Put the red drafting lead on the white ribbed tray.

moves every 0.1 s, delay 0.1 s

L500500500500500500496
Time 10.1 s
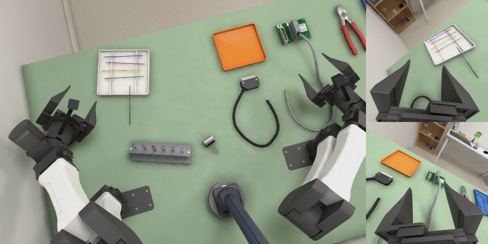C578 R585704332461540583565448556075 L429707313507557582575551458075

L501498500501502502500
L504494500503506506494
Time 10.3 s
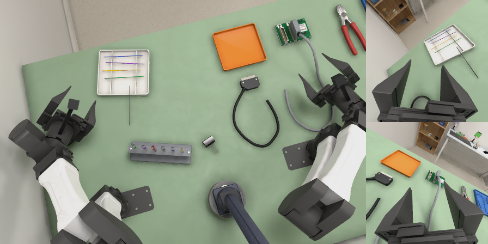C578 R585704332461540583565448556075 L429707313507557582575551458071

L508491498505512512500
L514489497507518517494
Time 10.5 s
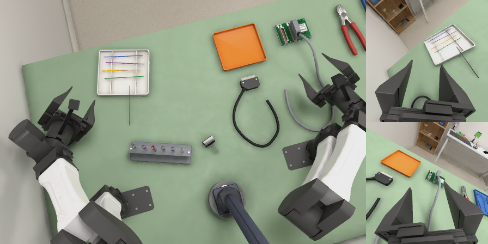C578 R585704332461540583565448556075 L430707313508557582573553456065

L521486495509525523500
L526485493512532529493
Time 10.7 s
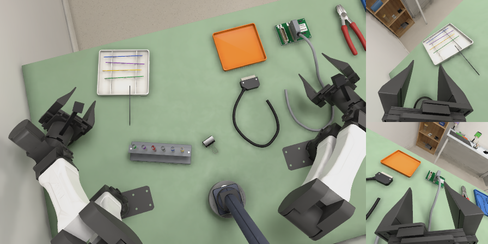C578 R585704332461540583565448556075 L432707313510555583564560452059

L531484490514539535500
L535485486517545540493
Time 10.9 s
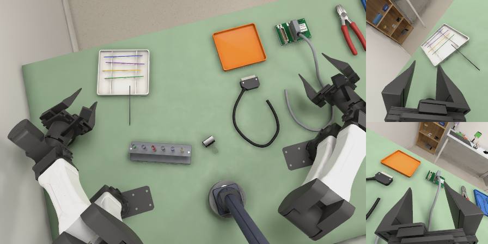C578 R585704332461540583565448556075 L435705312515553584548570447052

L537485482519549543500
L539485479521552545493
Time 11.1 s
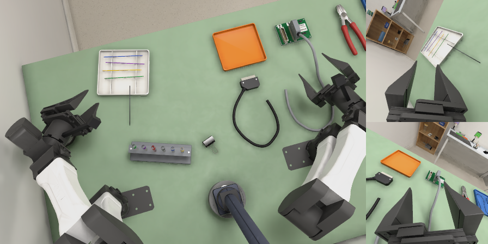C578 R585704332461540583565448556075 L439704310522550584524580445045

L540484476523553544500
L540483474525554543493
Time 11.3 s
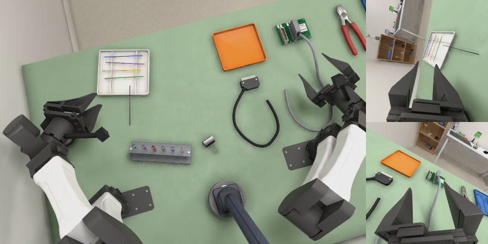C578 R585704332461540583565448556075 L444702308531548582494587451038

L540483471527554540500
L539484470529554538493
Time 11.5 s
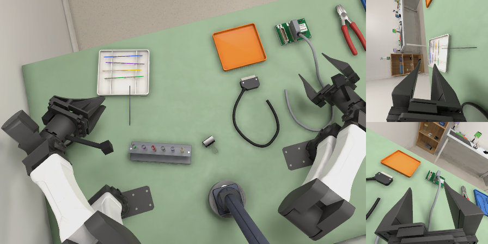C578 R585704332461540583565448556075 L449699305541546578467588465031

L539485468531554537500
L540486467533554535494
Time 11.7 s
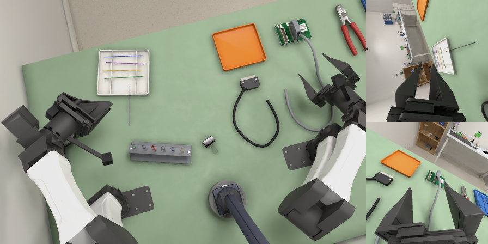C578 R585704332461540583565448556075 L453697301552545573447584487024

L539487466535553533500
L537488465537551532500
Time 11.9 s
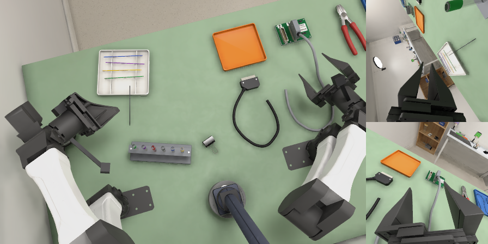C578 R585704332461540583565448556075 L458696298562544565434574513018

L534489465538549529500
L532491466537546527500
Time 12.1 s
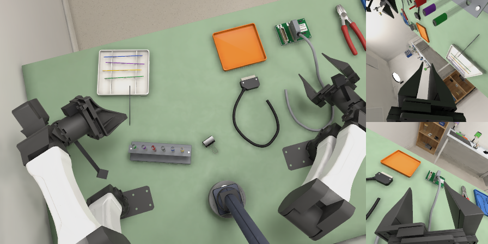C578 R585704332461540583565448556075 L463695293570543557431560540018

L527494468535542524500
L522498469532539523500
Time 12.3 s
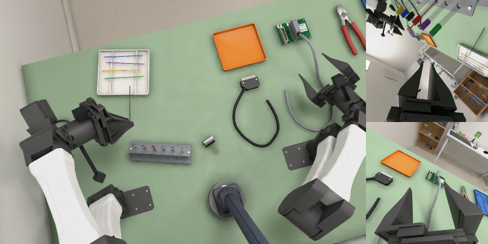C578 R585704332461540583565448556075 L467694289576543548435544562018

L518502470529534520500
L515506470525531517500
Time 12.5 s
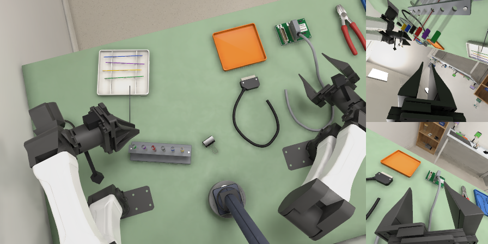C578 R585704332461540583565448556075 L470694284580544541444529577018

L513508471521527515500
L511510473517524513500
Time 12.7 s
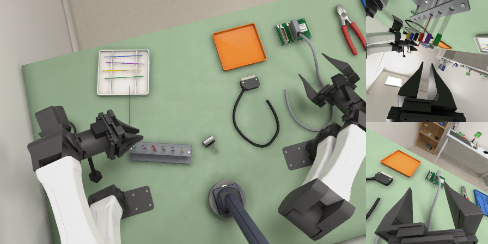C578 R585704332461540583565448556075 L473694280582545535455513588018

L509510476513520510500
L507509480511516509500
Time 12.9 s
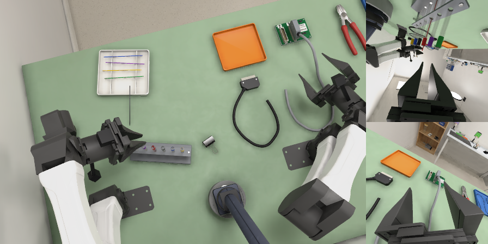C578 R585704332461540583565448556075 L474695278583546531461507592018

L505508484508512507500
L504507488
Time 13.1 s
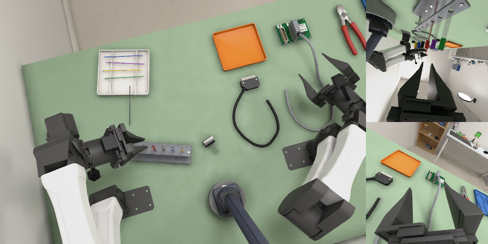C578 R585704332461540583565448556075 L475695276584547529467501594018

L502506491
L501506494500503502500
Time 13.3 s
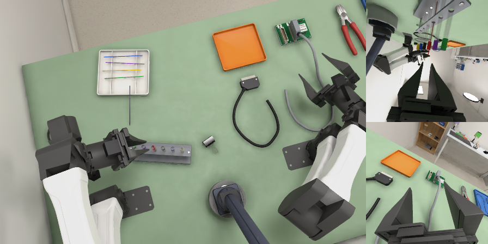C578 R585704332461540583565448556075 L476695275584547528470498595018

L500505495
hold
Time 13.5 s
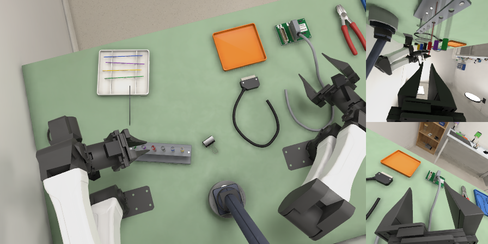C578 R585704332461540583565448556075 L476695275584547527470497595018

hold
L501506500
L504507507499500501500
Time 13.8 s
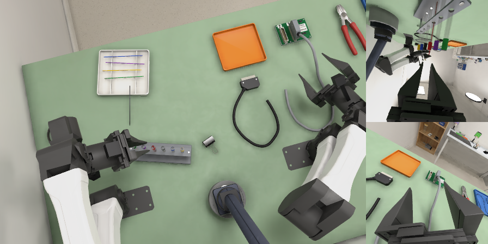C578 R585704332461540583565448556075 L476695275584547527471497596018

L508510510499501499500
L512513510499503497500
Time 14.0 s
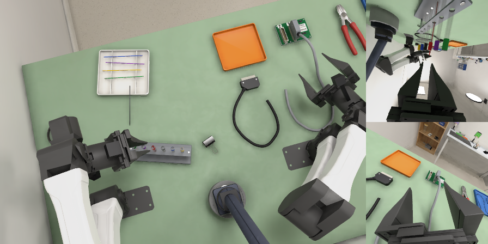C578 R585704332461540583565448556075 L477696275584547526472497596018

L511514507499503497500
L508513503
